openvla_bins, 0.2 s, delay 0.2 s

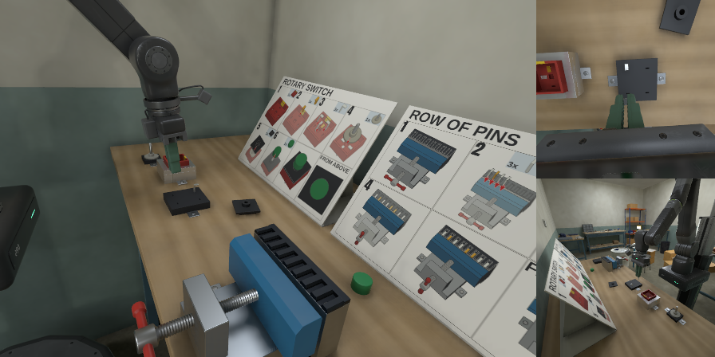R -209 -28 643, 1 88 48, 54 40 -74, 5. Camera 351, 8 -90 -42

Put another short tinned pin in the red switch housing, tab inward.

124 118 144 134 78 104 1
